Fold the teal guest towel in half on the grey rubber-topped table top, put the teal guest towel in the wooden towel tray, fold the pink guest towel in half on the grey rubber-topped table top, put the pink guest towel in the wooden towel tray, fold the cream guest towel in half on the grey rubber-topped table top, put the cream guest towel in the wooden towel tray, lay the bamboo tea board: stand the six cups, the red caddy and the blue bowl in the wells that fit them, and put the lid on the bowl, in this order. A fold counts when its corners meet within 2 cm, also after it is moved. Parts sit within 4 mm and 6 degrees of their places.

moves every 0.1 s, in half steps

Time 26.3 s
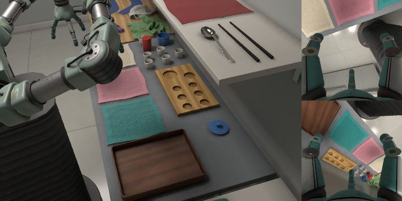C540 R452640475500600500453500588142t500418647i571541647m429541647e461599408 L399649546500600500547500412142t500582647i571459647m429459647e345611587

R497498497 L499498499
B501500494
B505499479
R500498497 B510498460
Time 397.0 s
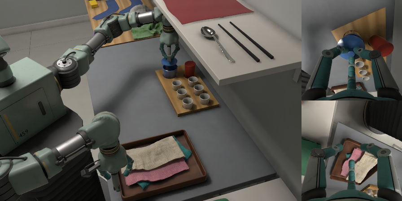C540 R462695385500600500482500598051t500467647i529516646m471517646e405634342 L511693560500600500590501543014t500513647i514492646m487492647e443650566

L500516497500500497500
L500516497
L499516499
L497512500
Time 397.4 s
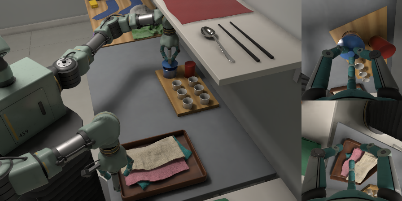C540 R462695385500600500482500598051t500467647i529516646m471517646e405634342 L512696559501600500590500543014t500513647i514492646m487492647e442652566

L497508500
hold
hold
hold
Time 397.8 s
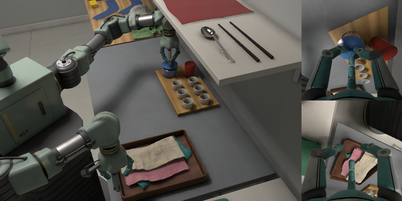C540 R462695385500600500482500598051t500467647i529516646m471517646e405634342 L512698559501600500590500543014t500513647i514492646m487492647e442652566

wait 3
L497500500
L499502499
L499506499
L499506499
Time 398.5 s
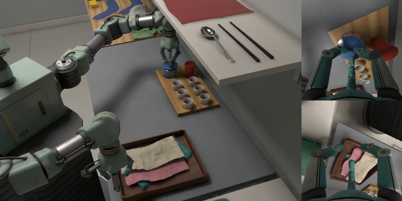C540 R462695385500600500482500598051t500467647i529516646m471517646e405634342 L512699559501600500590500543014t500513647i514492646m487492647e442653566

L497508500
L497508500m512506494
L497508500
L497508500
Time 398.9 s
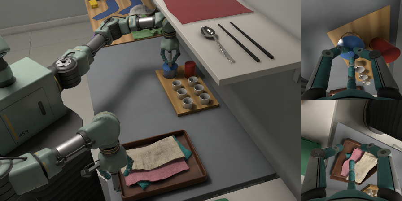C540 R462695385500600500482500598051t500467647i529516646m471517646e405634342 L512701559501600500590499543014t500513647i514492646m487492647e442653566

L497506500
L496504498
L497496500
hold
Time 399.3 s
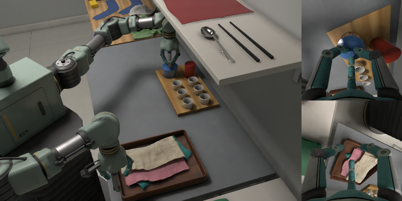C540 R462695384500600500482500598051t500467647i529516646m471517646e405634342 L512701559501600500590499543014t500513647i514492646m487492646e442654566

hold
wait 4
L497500500
L497504500
L497506500
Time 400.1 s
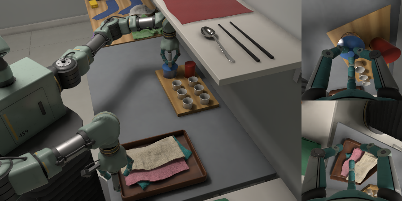C540 R462695385500600500482500598051t500467647i529516646m471517646e405634342 L512701559501600500590499543014t500513647i514492646m487492646e442653566

L497508500
L497506500
hold
hold
hold
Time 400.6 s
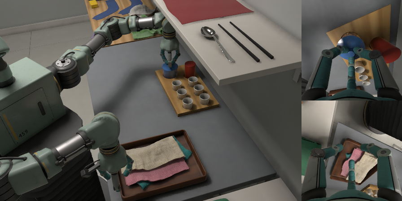C540 R462695385500600500482500598051t500467647i529516646m471517646e406634342 L512701559501600500590499543014t500513647i515492646m487492646e442653566

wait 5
Rt500492500i507504500m494504500 L497502500t500495498i493503497m506504497
Rt500485500i513508500m488508500 L497498500t500499500i499500500m501500500
Lt500501500i501499500m499499500
Ri508505500m492505500 L497498500t500503500i502499500m498499500
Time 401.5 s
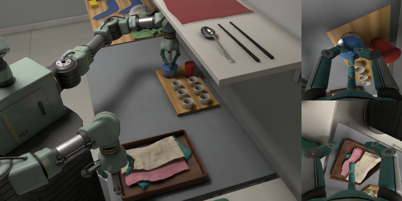C540 R462695385500600500482500598076t500453647i539523646m461523646e406634342 L512701559501600500590500543017t500514647i516491646m486491647e442653566

Lt500504500i503498500m497498500
L497496500t500509500i506496500m493497500
R496496498 L497486500t500517500i516491500m484492500
R494492500 L497474500t500522499i521488500m477487499
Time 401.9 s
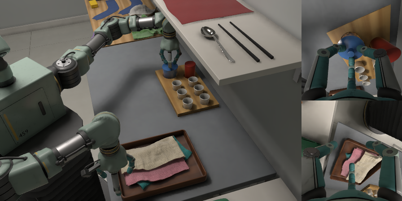C540 R462695385500600500482500598080t500452647i541524646m459524646e405634342 L512700559501600500590500543038t500527647i525486646m477487646e442653566

R493488501 L496454498t500525499i523487500m477487500
R490482501 L488438495i514492500m485491500
R489478502 L467440484500502500500t500510500i506496500
R487476501 L441454469501504501500
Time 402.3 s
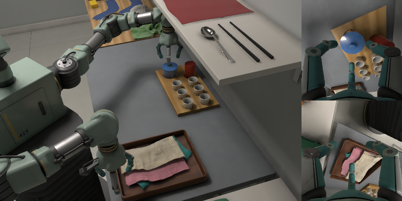C540 R461693385500600500482500598080t500452647i541524646m459524646e405633342 L510693558501600500591499542079t500547646i541476646m459476646e441650566

R487474501 L418472455500506503500e449498518
R487472501 L404484449500506503500e436510522
R489472502 L400490441499506501500
R487472503 L398494438
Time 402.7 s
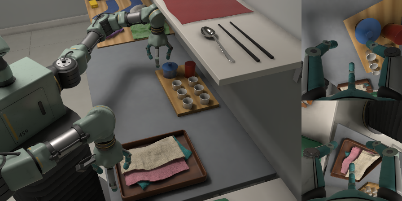C540 R460689385500600500482500598080t500452647i541524646m459524646e404630342 L496690550500600500592500539080t500548647i541476646m459476646e432650570

R487474503 L399494434499504501500
R487472501 L399494434500504500500
R487472501 L399494434500506500500e451516508
R487472501 L401496436500506500500e453512507
